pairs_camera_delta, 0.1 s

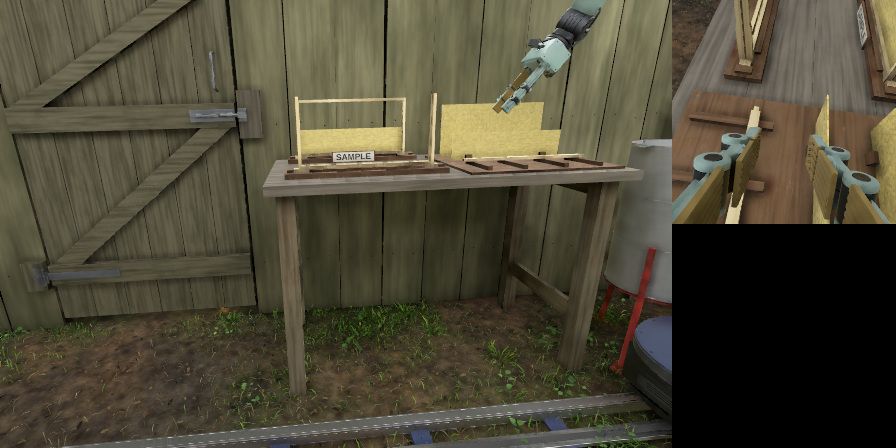R 602 -425 1313, -63 76 17, -10 -29 95, 50. Base. Camera 1007, -3 -96 -30

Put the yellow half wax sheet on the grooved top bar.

position x=+5 y=+7 z=+7 rotation rx=+0.1 ry=+0.3 rz=-0.8 | base forward=+0 left=+0 turn_left=+0.0
